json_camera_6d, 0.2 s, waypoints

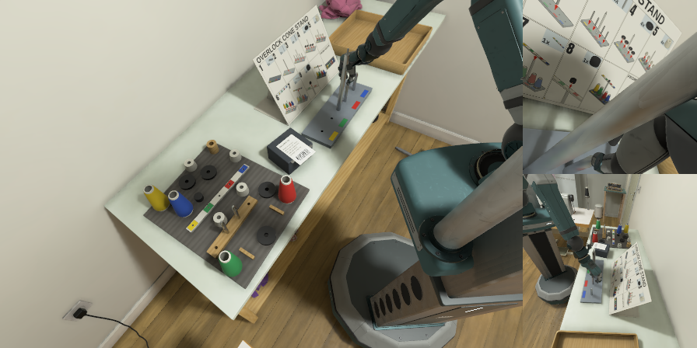R 322 -361 1056, 12 54 83, -32 -77 55, 21, tips 14 29 124, 21 65 126, 4 65 125. Base. Camera 1636, -11 -54 -83
{"arm": {"position": [0.322, -0.361, 1.056], "rotation": [-0.940, 0.330, -0.085, -0.320, -0.771, 0.550], "gripper": 0.021, "thumb": [0.014, 0.029, 0.124], "index": [0.021, 0.065, 0.126], "middle": [0.004, 0.065, 0.125]}, "base": [0.000, 0.000, 0.000]}

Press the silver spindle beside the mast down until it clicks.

{"arm": {"position": [0.320, -0.371, 1.039], "rotation": [-0.940, 0.330, -0.083, -0.321, -0.777, 0.542], "gripper": 0.022, "thumb": [0.017, 0.027, 0.126], "index": [0.021, 0.065, 0.126], "middle": [0.004, 0.065, 0.125]}, "base": [0.000, 0.000, 0.000]}
